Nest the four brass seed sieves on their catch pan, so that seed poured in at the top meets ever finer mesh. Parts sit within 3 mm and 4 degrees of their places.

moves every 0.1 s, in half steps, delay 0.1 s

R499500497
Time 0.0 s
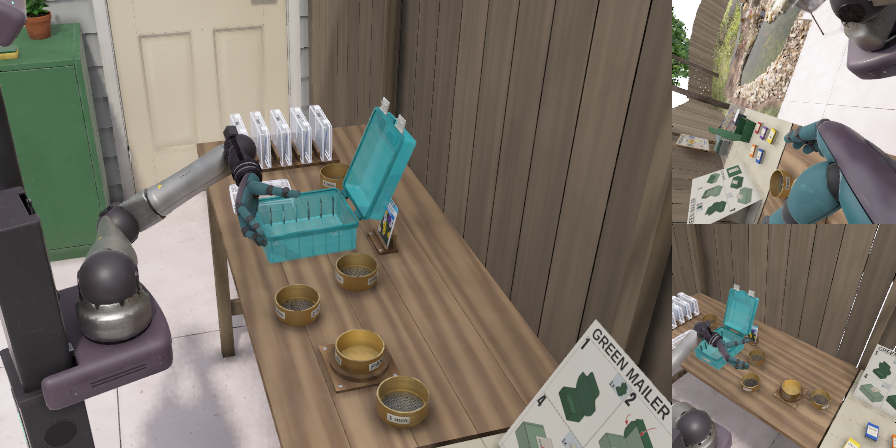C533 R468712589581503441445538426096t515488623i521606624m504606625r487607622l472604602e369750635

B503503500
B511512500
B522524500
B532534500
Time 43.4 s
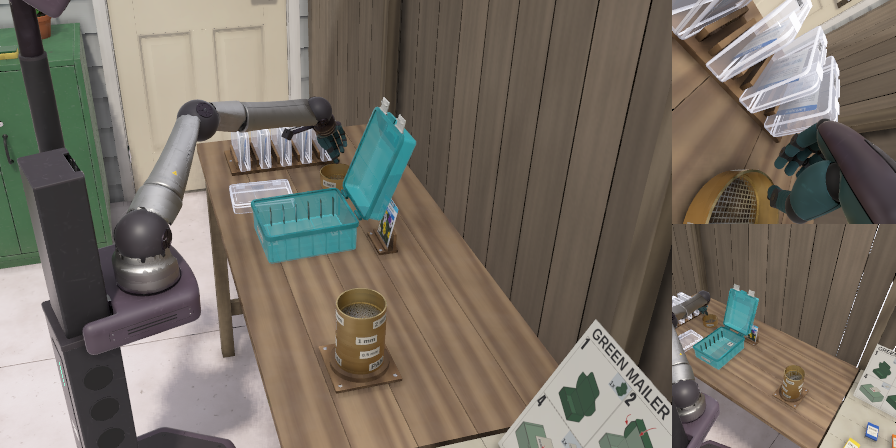C533 R494765753538592507481500598020t515529624i521564626m504564625r487564621l472567609e414699671

R497542497i500494500m500495500r500495500l500494500
R497524497t500503500i500496500m500495500r500495500l500494500
Rt500503500i500496500m500495500r500495500l500494500
Rt500503500i500495500m500495500r500495500l501494500
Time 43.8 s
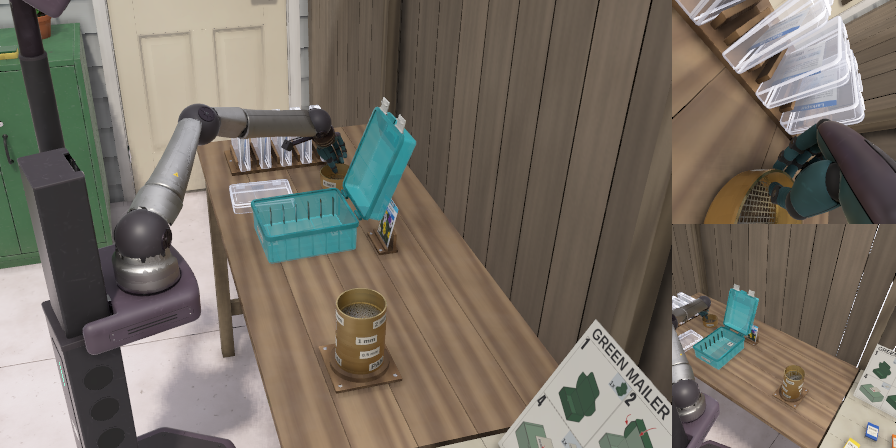C533 R494773753538592507481500598009t515533624i521557625m504558625r487558621l472559610e414702672

R499498497t500503500i500496500m500495500r500495500
Rt499503500i500495500m500496500r500496500
Rt499504501
Rt500501500i500498499r500498500l500498500
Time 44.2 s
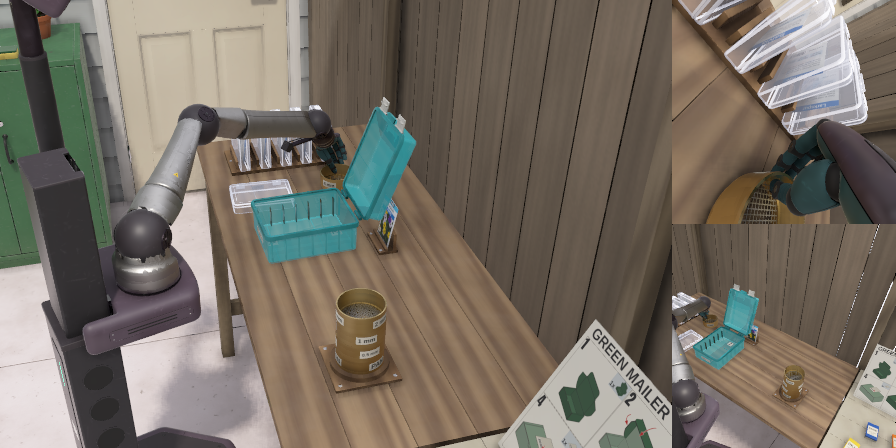C533 R494773753538592507481500598001t515537624i521553626m504552626r487552622l473553610e414702672

Rt501508497i500495498m501497498r500495500l500496500
Rt502516493i499491496m501495497
Rt503522491i499488495m501494497
R499486497
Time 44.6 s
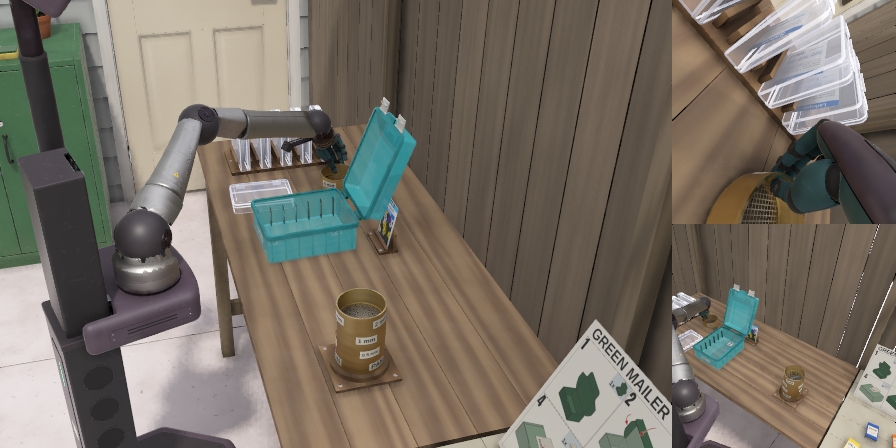C533 R494773753538592507481500598000t515538624i521551625m504551625r487548622l473550610e414702672

R499466497i499488495m500493497
R495436485i499487495
R485408465500502500500
R475394434497506501500
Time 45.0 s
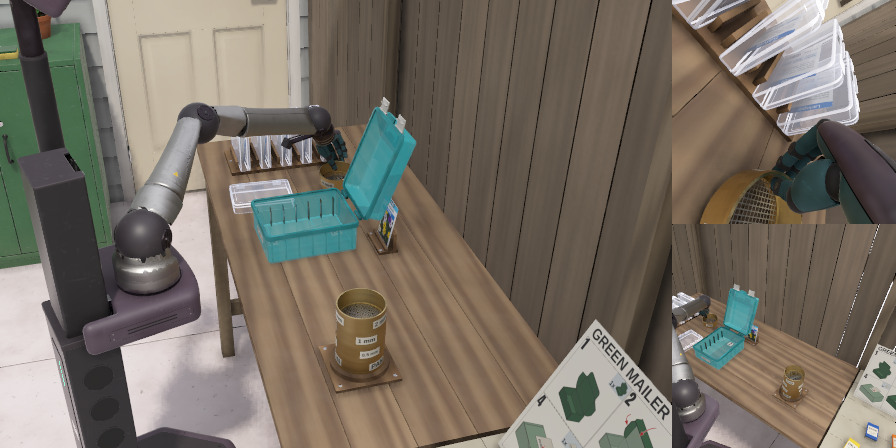C533 R494769753538592507481500598000t516539624i521552626m504550625r487547622l473549610e414700671

R466390405497508503500t501521491i498487494m501496498
R464398381495510502500
R466408364495510502500
R472420354495510502500
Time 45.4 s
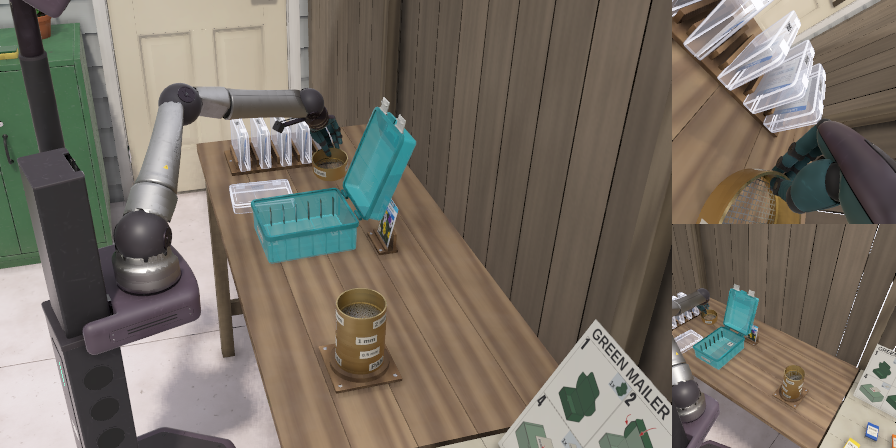C533 R489752741538593505484501599000t516539624i520552626m504550625r487547622l473549610e404685666

R479430346495510502500
R492442340495510502500
R503454337492510504500
R517464334492510504500e487446442
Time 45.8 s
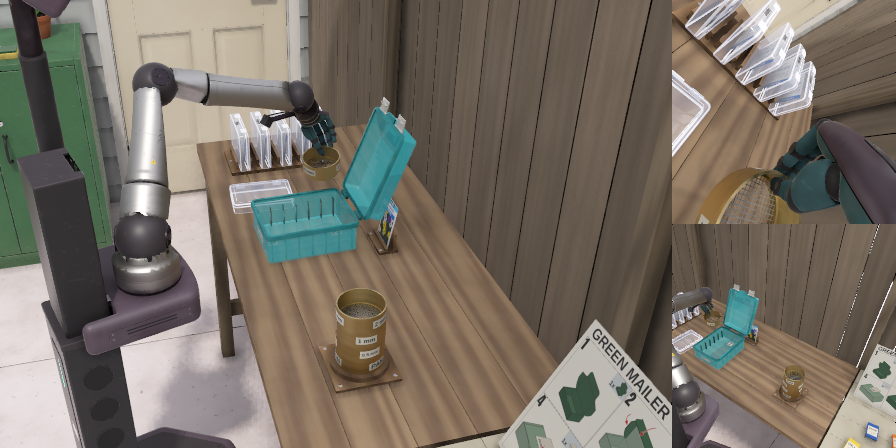C533 R486740717537593502490502599000t516539624i519552626m504550625r487547622l473549610e395669654

R526472335492512504500
R533478333495512502500
R536484335495510502500
R541488334495510502500
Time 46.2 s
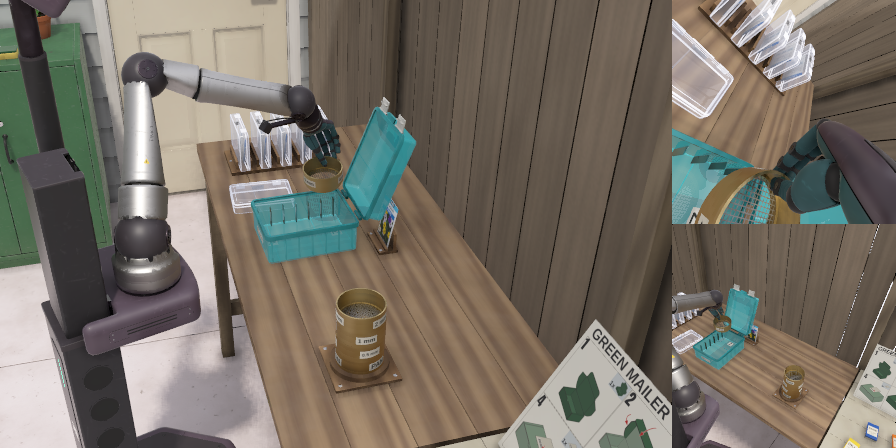C533 R489736693536593497495505600000t516539624i519552626m504550625r487547622l473549610e393660644

R543488335493510502500
R540488336493510502500
R536486335495510502500
R533484333495510502500
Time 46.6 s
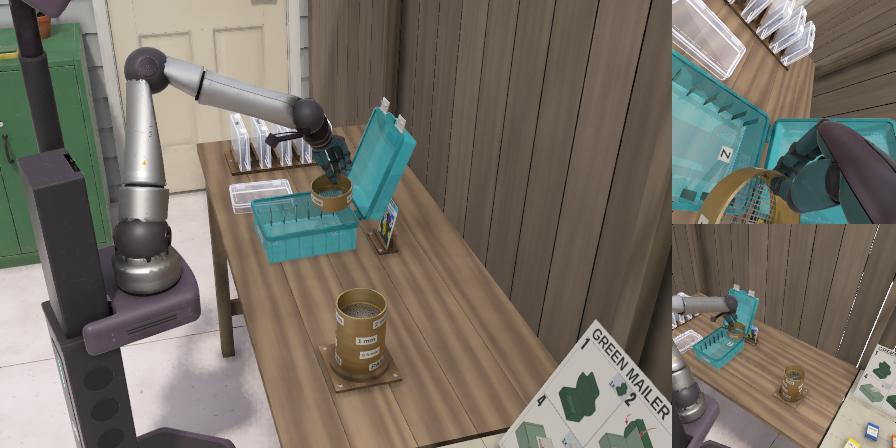C533 R495734667534594493501507600000t516539624i519552626m504550625r487547622l473549610e398654637

R530482334495510502500
R526482335495510502500
R526480335495512502500
R524478334495512502500
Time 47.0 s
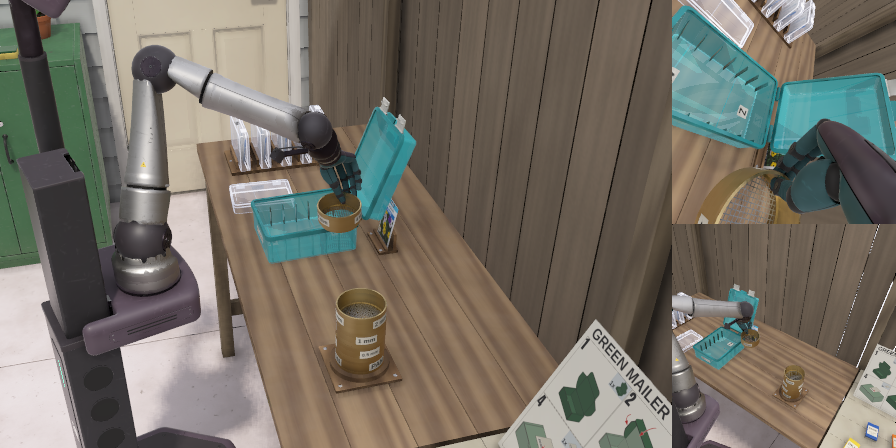C533 R501731640533594489506510599000t516539624i519552626m504550625r487547622l473549610e404651630

R524476334495510502500
R522478334495510502500t501521491i500485494m500497499
R522478334495510502500
R524480334495510502500
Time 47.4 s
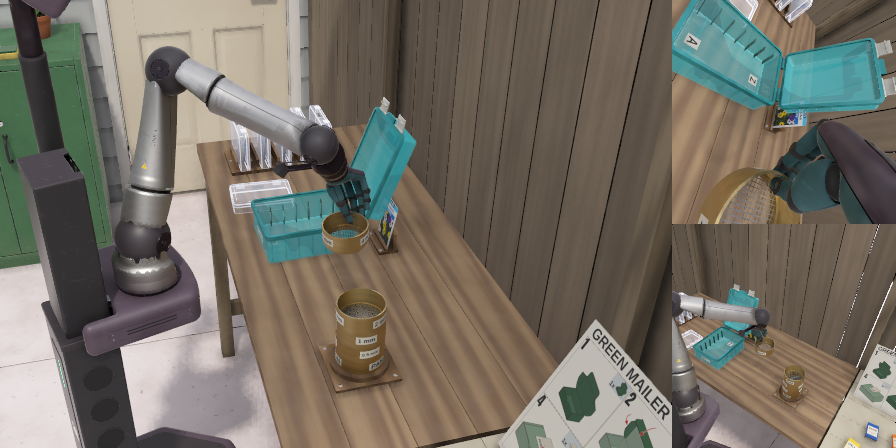C533 R505728613531594484512512598000t516539624i519552626m504550625r487547622l473549610e413650625

R526482335495510502500
R526490339495510502500i503484493
R525498349496508501500
R520510375497506501500
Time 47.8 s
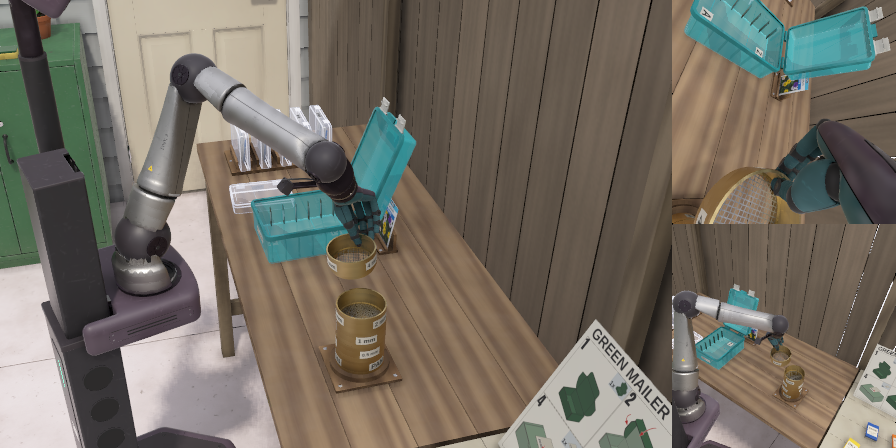C533 R509725586528594481518515597000t515539624i517552626m504550625r487547622l473549610e427652619

R513520411i500487494
R508522448
R503516475i498489495m500495497
R499506491498500499500i497490496r501497498
